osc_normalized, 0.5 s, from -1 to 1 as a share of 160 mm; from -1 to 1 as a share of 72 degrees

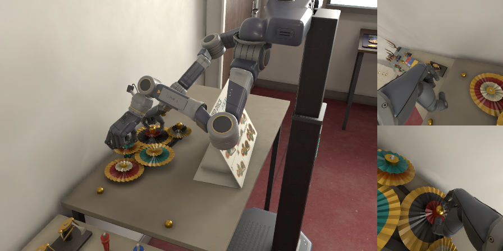R 527 110 849, 0 0 -100, 100 -2 0, 17, tips 17 24 107, 17 69 108, 7 45 63, -10 43 56, -22 42 51. L 443 480 1003, -1 0 -100, -54 -84 1, 19, tips 16 -23 107, 17 -71 108, 6 -43 74, -10 -40 66, -21 -39 59. Base. Camera -201 1402 1735, 34 -79 -50, -92 -40 0

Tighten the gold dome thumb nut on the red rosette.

[0.006, 0.007, -0.003, -0.004, 0.001, 0.619, 0.61, 0.000, 0.000, 0.000, -0.001, 0.005, -0.006, 0.000, -0.006, 0.025, 0.001, -0.014, 0.027, -0.004, -0.002, 0.017, 0.001, 0.002, -0.001, 0.000, 0.000, 0.000, 0.60, 0.000, 0.000, 0.000, 0.000, 0.000, 0.000, 0.000, 0.000, 0.000, 0.000, 0.000, 0.000, 0.000, 0.000, 0.000, 0.000, 0.000, 0.000]
